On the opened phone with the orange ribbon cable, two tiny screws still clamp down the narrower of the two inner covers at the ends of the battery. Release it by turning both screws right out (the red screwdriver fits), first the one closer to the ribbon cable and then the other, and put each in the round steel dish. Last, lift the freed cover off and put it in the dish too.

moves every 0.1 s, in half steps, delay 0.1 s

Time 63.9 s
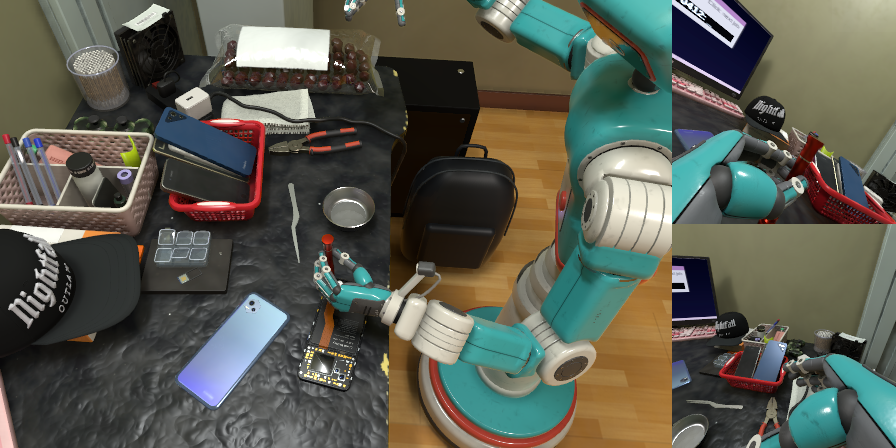C553 R512600426484561423402495517063t510492581i514569582m503570583r492570580l481569568e573617461 L497632343447498585584513553006t512475581i513458584m503460583r491461581l486474540e577664331

L507500503502462501500e512510554
L506498502500476500500e505506538
L502498501500490500500
L501500498
hold
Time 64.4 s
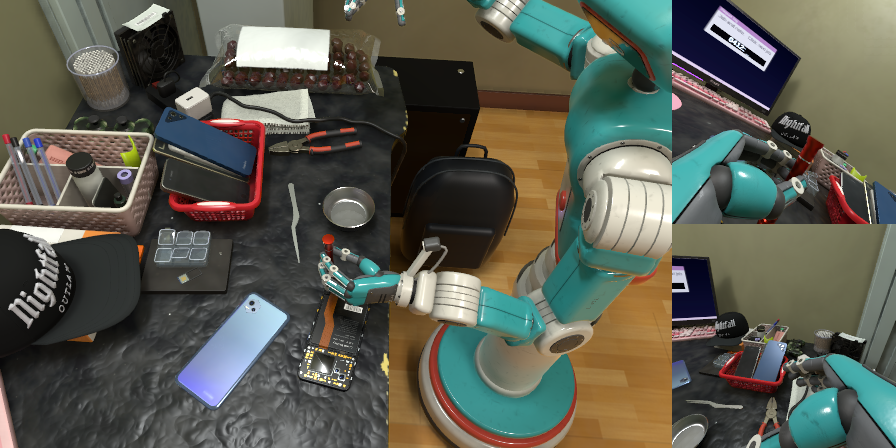C553 R512600426484561423402495517063t510492581i514569582m503570583r492570580l481569568e573617461 L497632344430497571570513570006t511475581i513458584m502460583r491461581l486474540e579665338

L503498499
L503492499
L501486498500502500500e490498488
L501484498500514500500
L499486497500528500500
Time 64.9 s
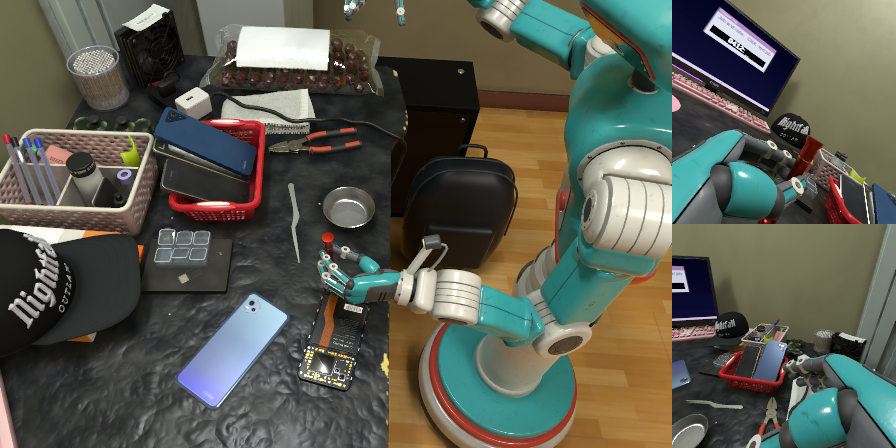C553 R512600426484561423402495517063t510492581i514569582m503570583r492570580l481569568e573617461 L497630344435497576575513565006t511475581i513458584m502460583r491461581l486474540e578664334

L497490497500544500500
L495494496500558500500e480448379
L494498493501562498500e469446407
L494498493501562498500e452462456
L494496498502566501500
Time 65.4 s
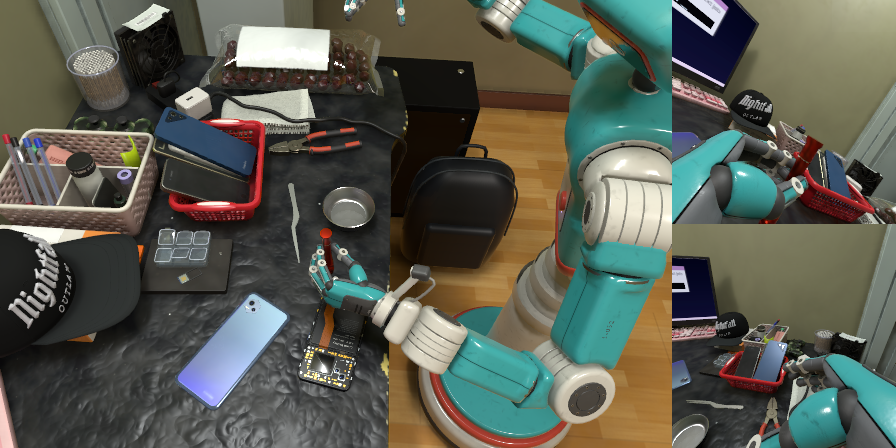C553 R512600426484561423402495517063t510492581i514569582m503570583r492570580l481569568e573617461 L496629343482498598598512518006t511475581i513458584m502460583r491461581l486474540e571654312

L496496500503568503500
L496496500501566503500
L497500501500560500500
L499504502500548500500
L499506502500534500500
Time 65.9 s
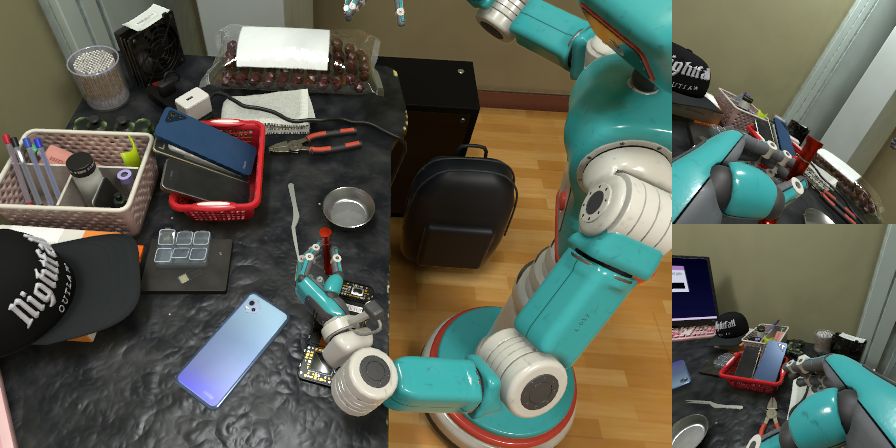C553 R512600426484561423402495517063t510492581i514569582m503570583r492570580l481569568e573617461 L496629343531497595594513469006t511475581i513458584m502460583r491461581l486474540e553645313

L502504501500518500500
L504500501500506500500
L504498501500502500500
hold
hold
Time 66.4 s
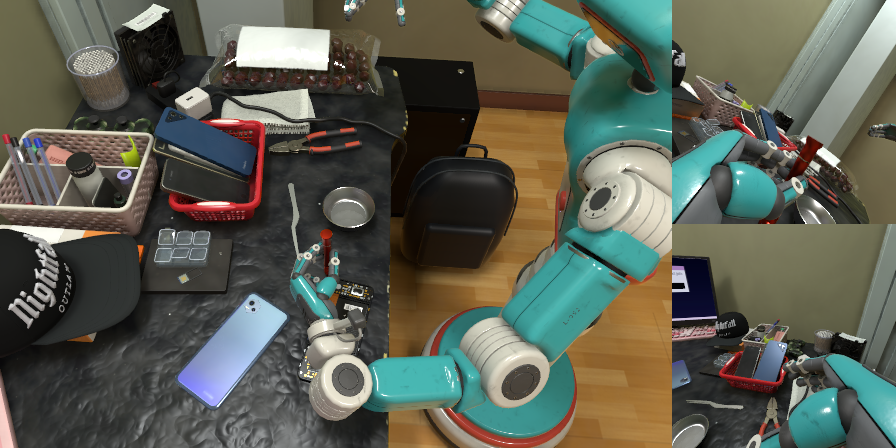C553 R512600426484561423402495517063t510492581i514569582m503570583r492570580l481569568e573617461 L496630343539497592591513461006t511475581i513458584m502460583r491461581l486474540e550643314

L504500501502498505500
L504502501505498508500
L504504501
L504504501501500503500
L504508501
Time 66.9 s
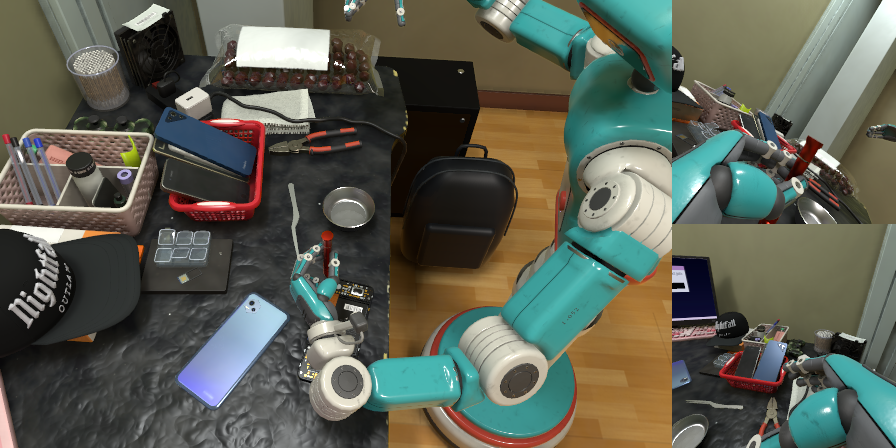C553 R512600426484561423402495517063t510492581i514569582m503570583r492570580l481569568e573617461 L496631343539496592591517462006t511475581i513458584m502460583r491461581l486474540e550644315

L502508501
L502504501
hold
hold
L504500500500484500500
L507500498500468500500
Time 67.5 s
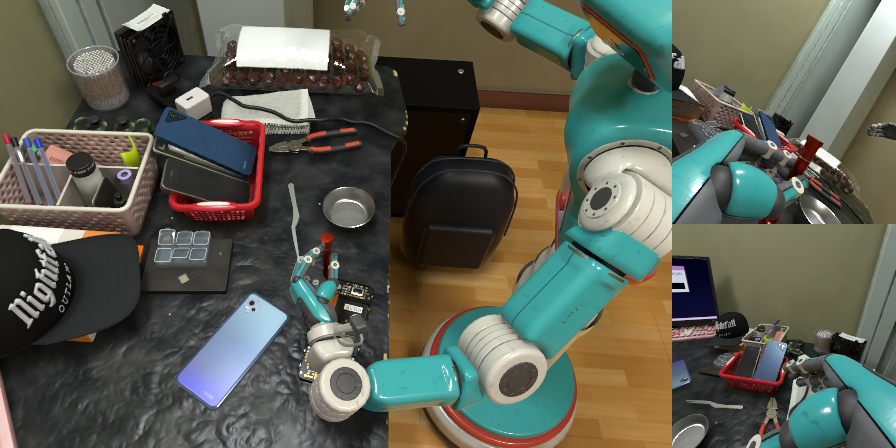C553 R512600426484561423402495517063t510492581i514569582m503570583r492570580l481569568e573617461 L496632343538496593591518464006t512475581i513458584m502460583r491461581l486474540e551646315

L510500497498460499500
L509500499498458499500
L508500501500458500500
L508502501500460500500
L508502501500460500500
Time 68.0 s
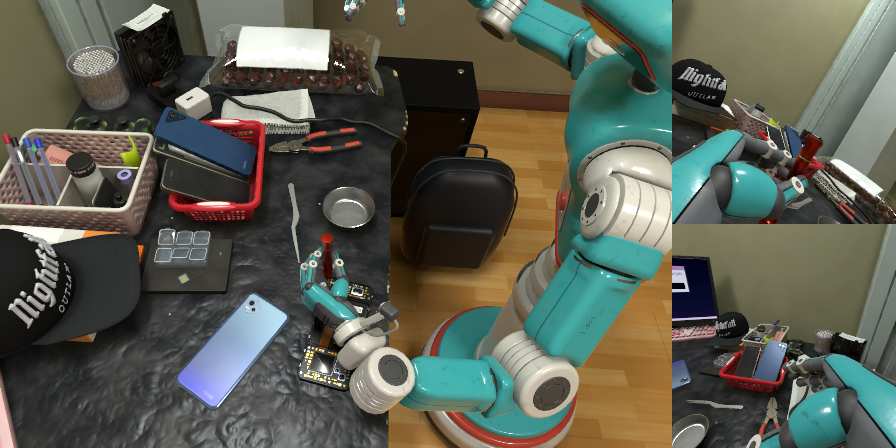C553 R512600426484561423402495517063t510492581i514569582m503570583r492570580l481569568e573617461 L497632343499497600598518501006t512475581i513458584m503460583r491461581l486474540e565653313

L507500498500462500500
L505500498500476500500
L504500500
hold
hold
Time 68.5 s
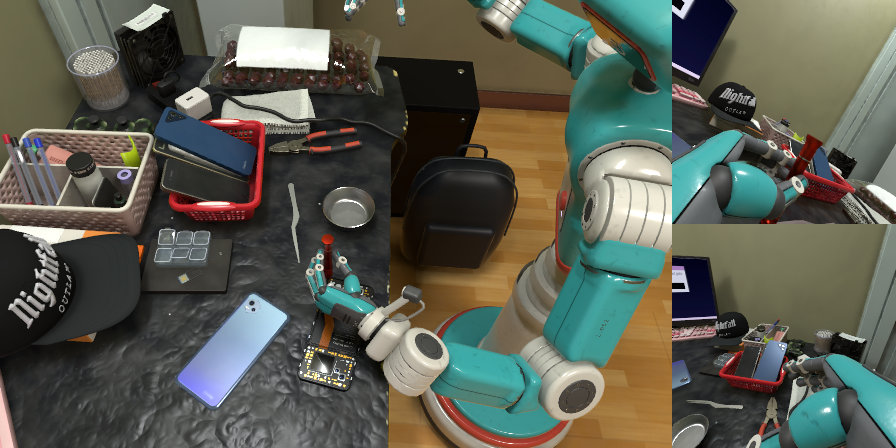C553 R512600426484561423402495517063t510492581i514569582m503570583r492570580l481569568e573617461 L497632343481497598597518519006t512475581i514458584m503460583r491461581l486474540e571655314

L504500501500482500500
L506500502501466498500
L507500503501460498500
L507500503500460500500
L509498505499460502500
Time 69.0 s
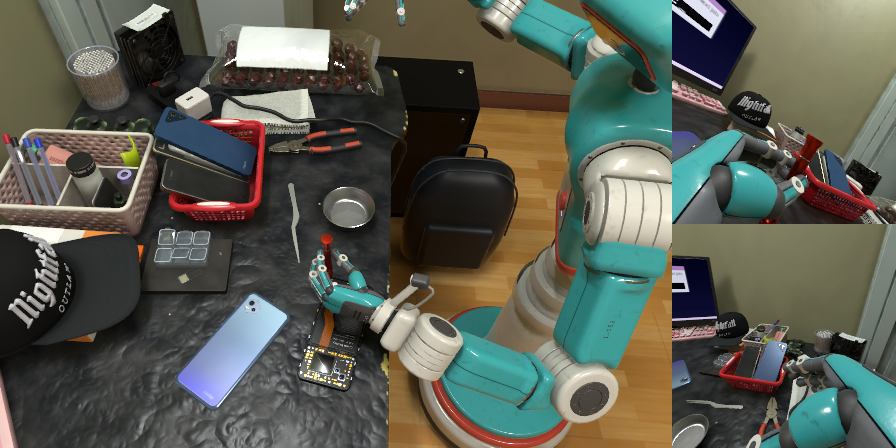C553 R512600426484561423402495517063t510492581i514569582m503570583r492570580l481569568e573617461 L497632343459497591590517540006t512475581i514458584m503460583r491461581l486474540e577656314

L507498503501460503500
L506500502502460501500
L506500502500462500500e503528593
L504500501500476500500
L503500499
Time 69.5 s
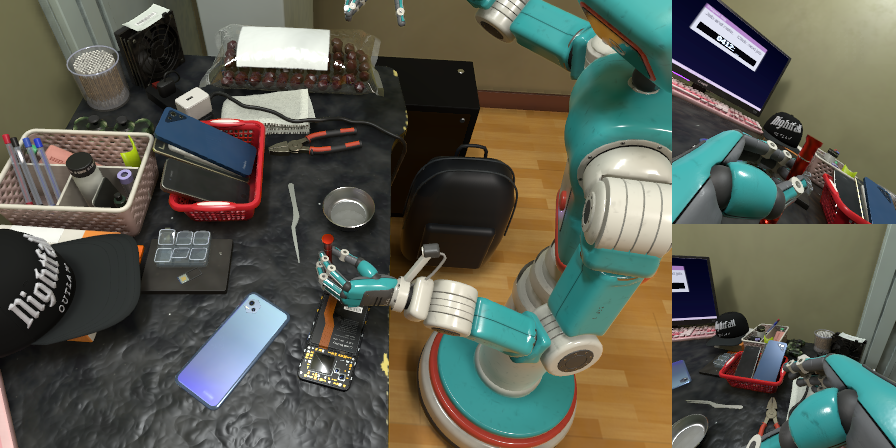C553 R512600426484561423402495517063t510492581i514569582m503570583r492570580l481569568e573617461 L497632344431497572571518569006t512475581i513458584m502460583r491461581l486474540e580665335

L503500497500498500500
hold
hold
L500492500
L500486500500502500500e488496487
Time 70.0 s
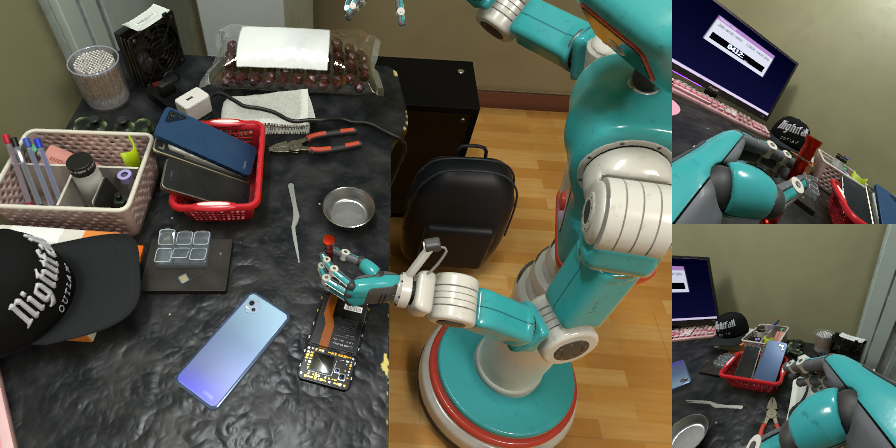C553 R512600426484561423402495517063t510492581i514569582m503570583r492570580l481569568e573617461 L497632344429497571569517570006t512475581i513458584m502460583r491461581l486474540e580665336

L501484496500514500500e488490453
L502486494500528500500
L500490496500538500500
L499492497499542502500
L500494496499542502500
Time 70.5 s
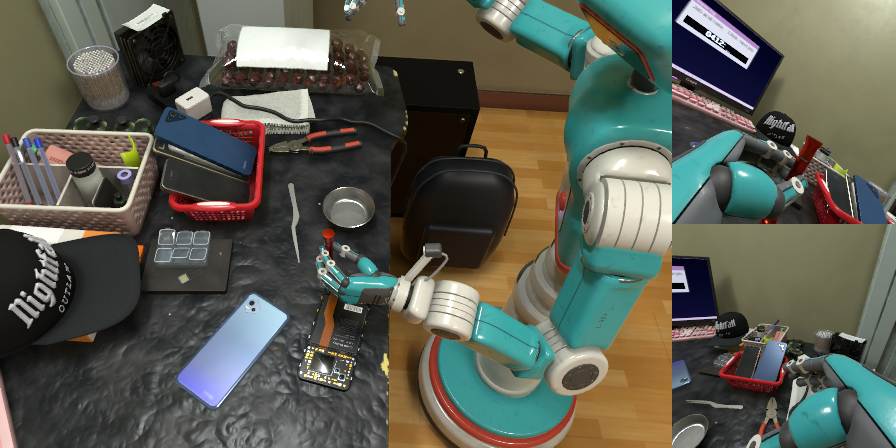C553 R512600426484561423402495517063t510492581i514569582m503570583r492570580l481569568e573617461 L497629344450497587585518550006t512475581i513458584m502460583r491461581l486474540e578657314

L496500494501536498500e480434422
L494500493501532496500e472488494
L498496499502534501500
L501496503501536503500
L499498502500544500500
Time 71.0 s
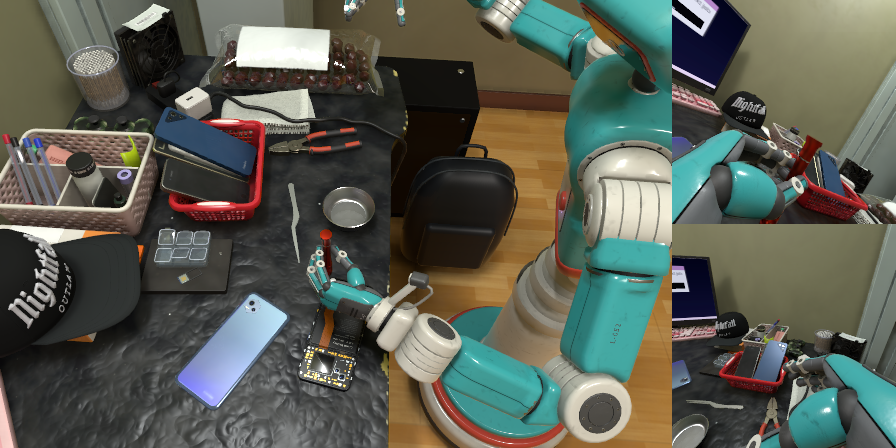C553 R512600426484561423402495517063t510492581i514569582m503570583r492570580l481569568e573617461 L497629343477497597596517524006t512475581i513458584m502460583r491461581l486474540e572651308

L496498500500558500500
L494498500500568500500
L496500500499566502500
L497504501500556500500
L499504502500542500500
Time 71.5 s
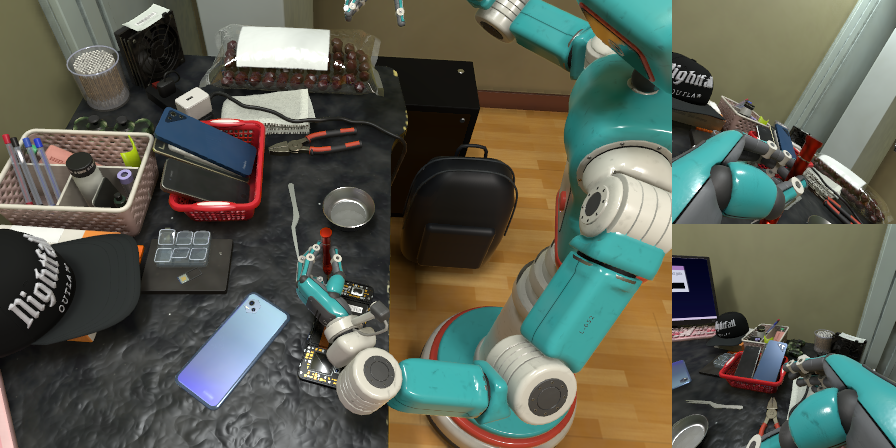C553 R512600426484561423402495517063t510492581i514569582m503570583r492570580l481569568e573617461 L496629343530497595594518471006t512475581i513458584m502460583r491461581l486474540e552644312

L501504503500526500500
L504502501500512500500
hold
hold
hold
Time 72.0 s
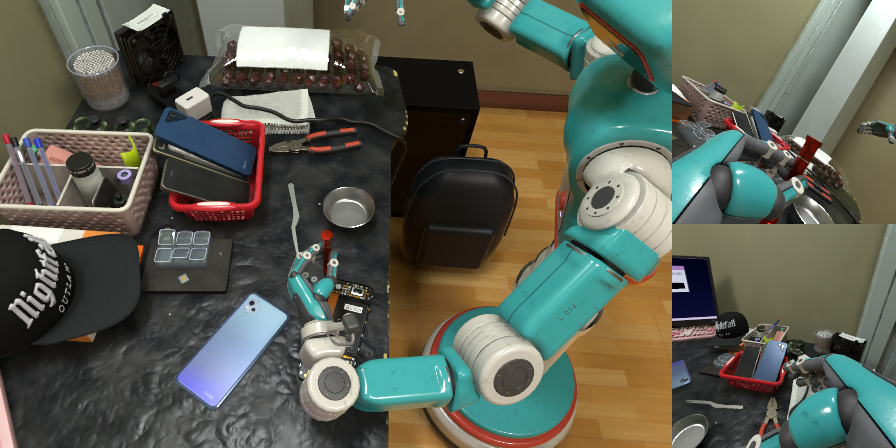C553 R512600426484561423402495517063t510492581i514569582m503570583r492570580l481569568e573617461 L496630343545496589588517456006t512475581i513458584m502460583r491461581l486474540e547641314

L504502501499498502500
L506506502500498504500
L506508502
L504508501
L504506501
hold
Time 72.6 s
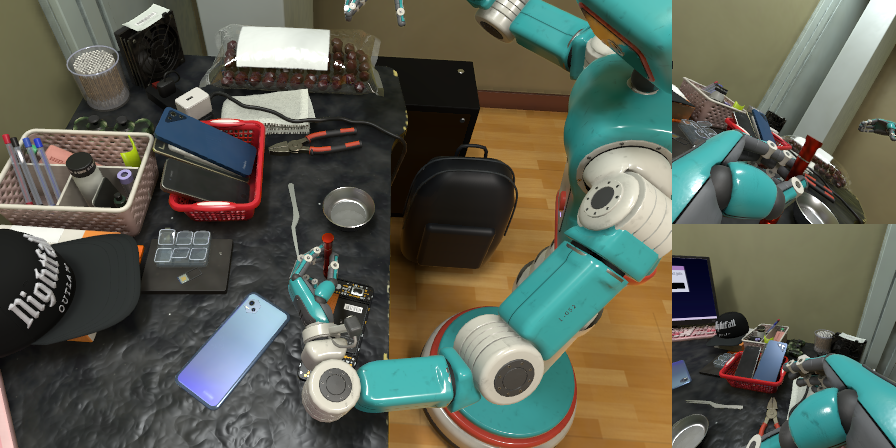C553 R512600426484561423402495517063t510492581i514569582m503570583r492570580l481569568e573617461 L496632343545497589588519457006t512475581i513458584m502460583r491461581l486474540e548642314

hold
L502500501
hold
L504500501500498500500
L504500500500484500500
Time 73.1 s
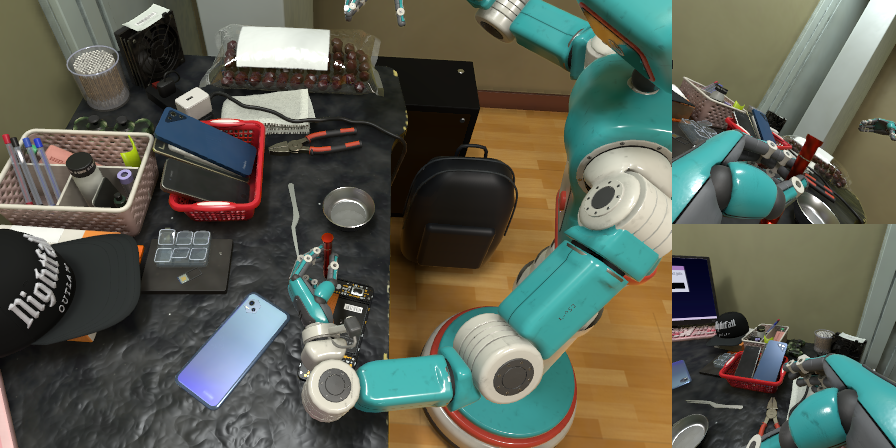C553 R512600426484561423402495517063t510492581i514569582m503570583r492570580l481569568e573617461 L496632343544497590588519457006t512475581i513458584m503460583r491461581l486474540e548642314

L506500500501468498500
L509500499499462497500
L509500499500460500500
L506500500500460500500
L506500500500458500500
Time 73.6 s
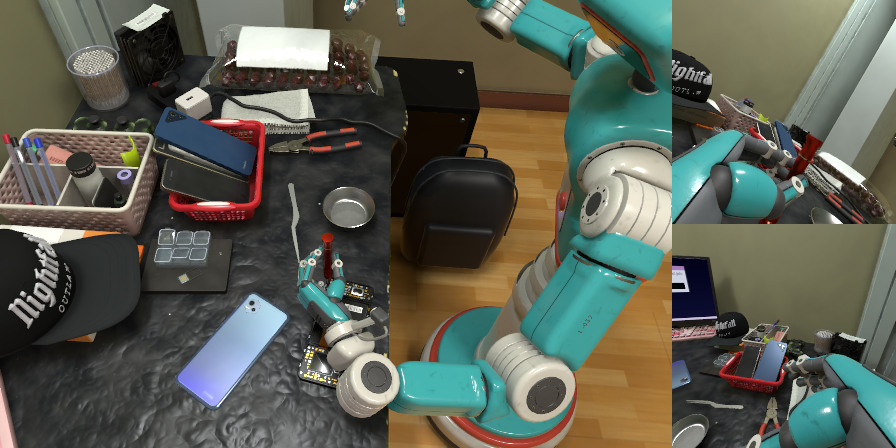C553 R512600426484561423402495517063t510492581i514569582m503570583r492570580l481569568e573617461 L496632343513497599597519487006t512475581i513458584m503460583r491461581l486474540e561649311

L508500501500458500500
L508500501500460500500
L506500500500460500500e542506490
L506500500500458500500
L506500500500458500500
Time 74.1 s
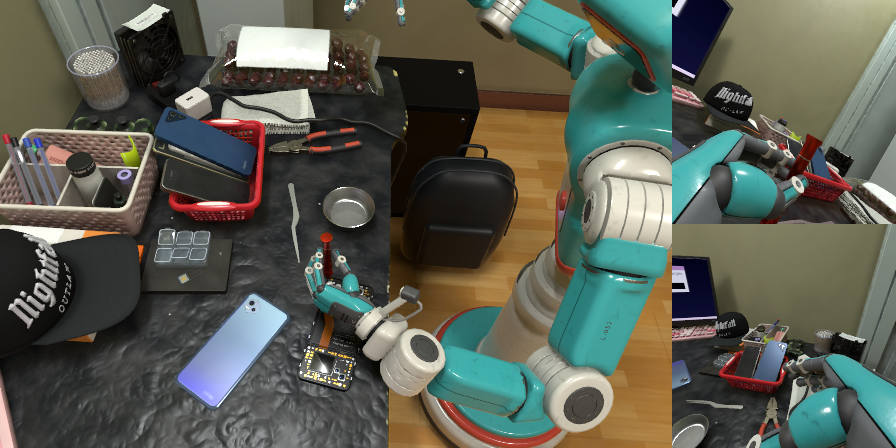C553 R512600426484561423402495517063t510492581i514569582m503570583r492570580l481569568e573617461 L497632343472497596594519528006t512475581i513458584m503460583r491461581l486474540e573652308

L506498500500460500500e521450444
L507496503501470503500e495392412
L511496504503478503500e476386427
L506502500500476500500e473424464
L504502500500480500500
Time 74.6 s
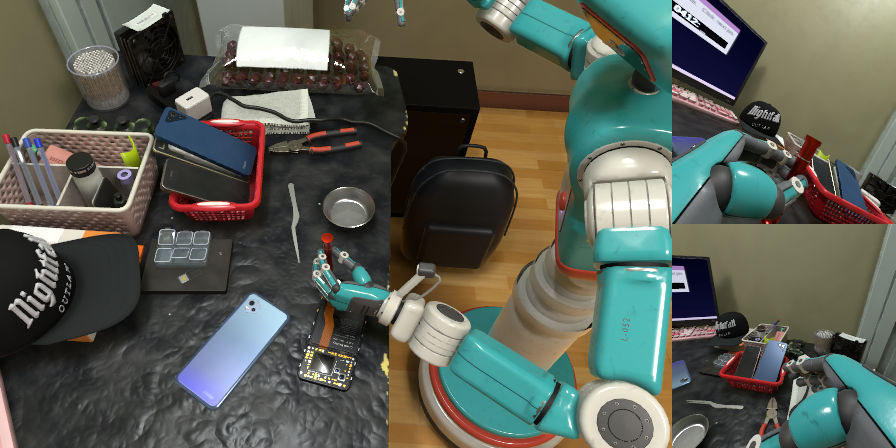C553 R512600426484561423402495517063t510492581i514569582m503570583r492570580l481569568e573617461 L497632344449497586584519551006t512475581i513458584m502460583r491461581l486474540e573632293

L504500500500490500500
hold
hold
L503492499
L503484499
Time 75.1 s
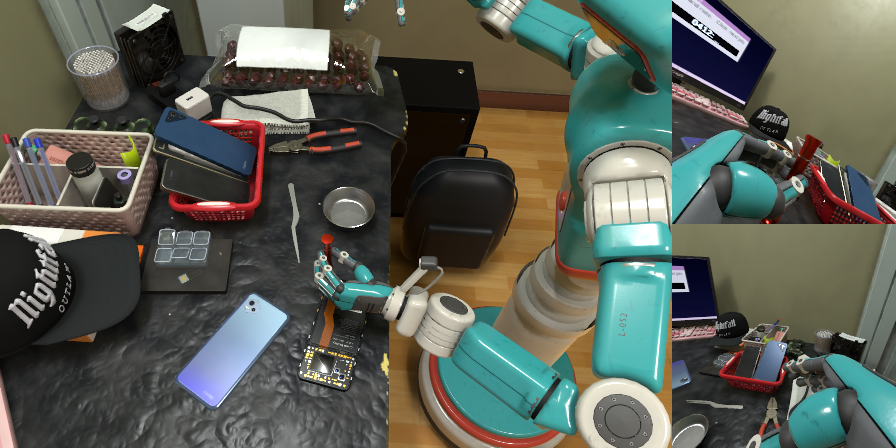C553 R512600426484561423402495517063t510492581i514569582m503570583r492570580l481569568e573617461 L497632344447497585583519553006t512475581i513458584m502460583r491461581l486474540e572630293

L503478499
L504476500
L504478500
L504482500
hold
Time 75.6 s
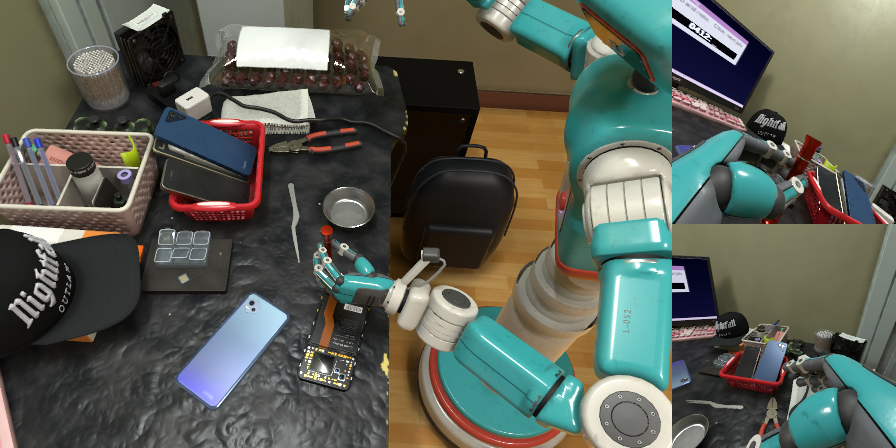C553 R512600426484561423402495517063t510492581i514569582m503570583r492570580l481569568e573617461 L497627344447497585583519553006t512475581i513458584m502460583r491461581l486474540e571626292

L504494500
hold
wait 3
L503498497
hold
L503496497500498500500
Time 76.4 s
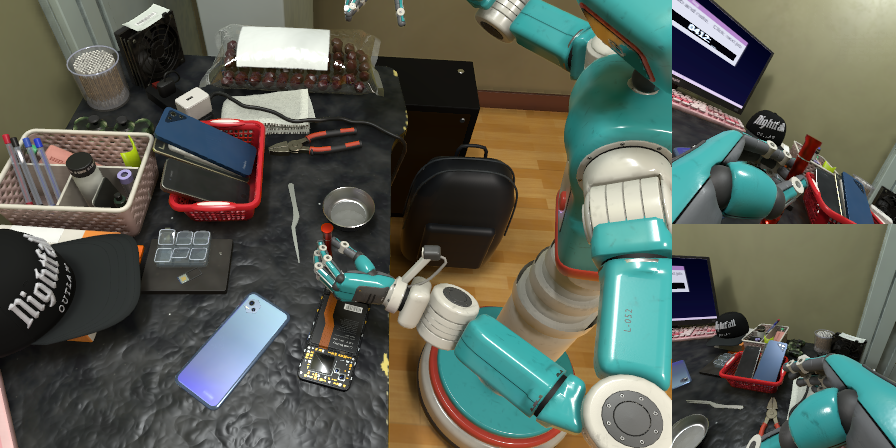C553 R512600426484561423402495517063t510492581i514569582m503570583r492570580l481569568e573617461 L497627343447497585583519553006t512475581i513458584m502460583r491461581l486474540e571626291

hold
hold
hold
L504500500
R504492501e499494497 Le497496501
R504486501e501486498
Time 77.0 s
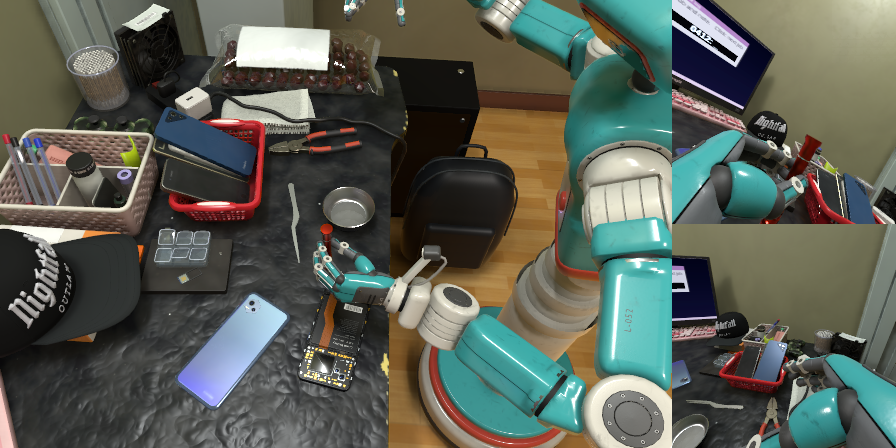C553 R512599426484561423402495517063t510492581i514569582m503570583r492570580l481569568e573616461 L497627343446497584582519554006t512475581i513458584m502460583r491461581l486474540e571626291

R504480500e501478498 Le499494504
R503474499e501474498 L503500499e500496506
R503470499e501468496 Le503498510
R503466499e501464496 Le506500513
R504462501e501460496 L504500500e509502516
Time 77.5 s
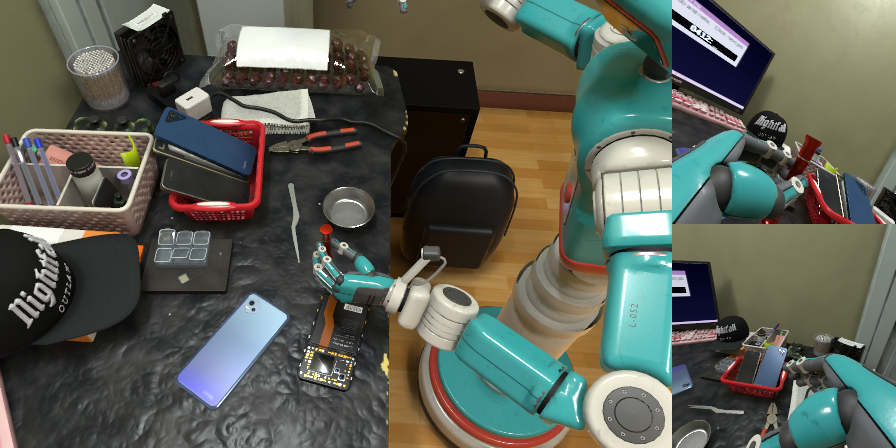C553 R512592426483561423402495517063t510492581i514569582m503570583r492570580l481569568e574608461 L497627343446497584582519554006t512475581i513458584m502460583r491461581l486474540e572624293

R504458501e501458496 Le510502519
R502458501e500456496 Le511500521
R502458501e500456496 Le509496523
R503458499e500456496 Le505490521
R503458499e501458496 Le500482517
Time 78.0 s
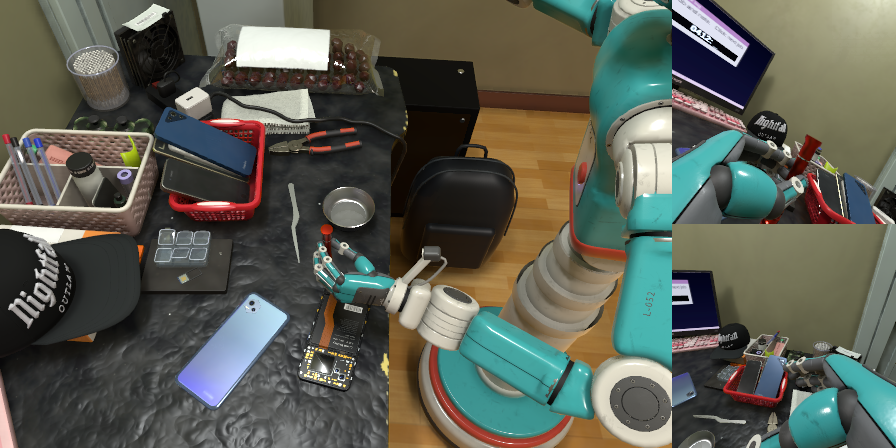C553 R512582426484561423402495517063t510492581i514569582m503570583r492570580l481569568e575596460 L497627343446497584582519554006t512475581i513458584m502460583r491461581l486474540e575623298

R502460501e501458496 Le497476514
R504464501e501462496 Le494474511
R504470501e500468496 Le492476510
R502474501e500472496 L502496501e493480508
R502478501e499478497 Le493484506
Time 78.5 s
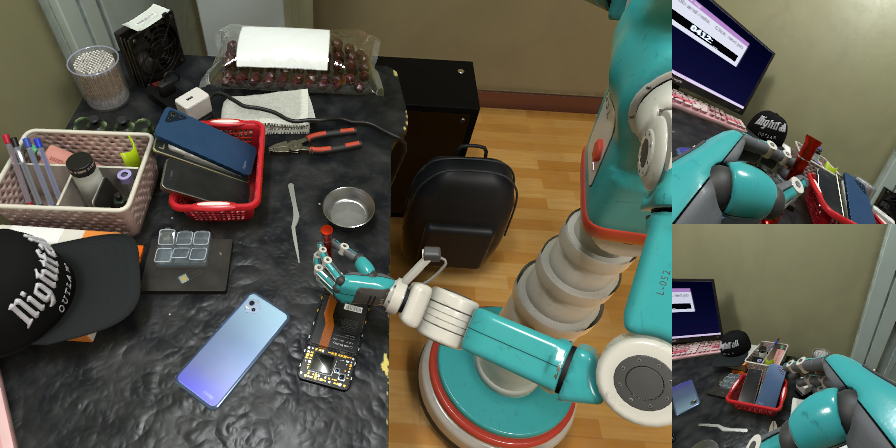C553 R512572426484561423402495517063t510492581i514569582m503570583r492570580l481569568e576586460 L497627343446497584582519553006t512475581i513458584m502460583r491461581l486474540e575616301

R502484501e499484497
R502490501
hold
R504498500
hold
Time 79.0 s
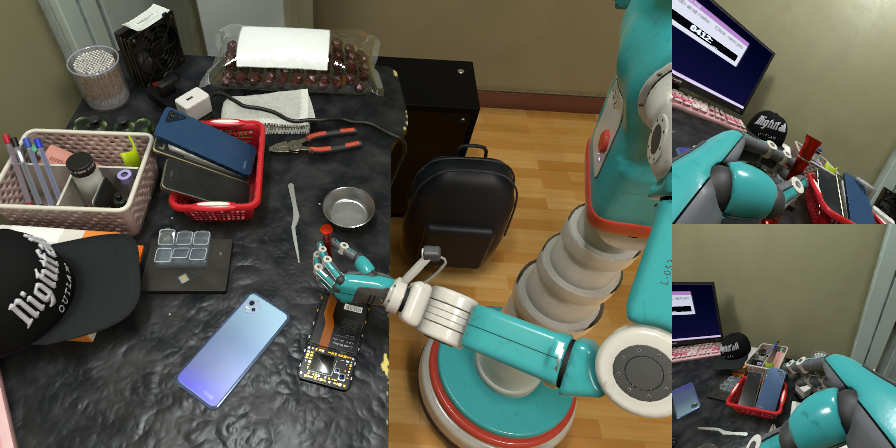C553 R512570426484561423402495517063t510492581i514569582m503570583r492570580l481569568e576584460 L497627343446497584582519553006t512475581i513458584m502460583r491461581l486474540e574615301

hold
hold
L504500501499512504500
L506502502496522509500
L508504501495530513500
L508506501495532513500
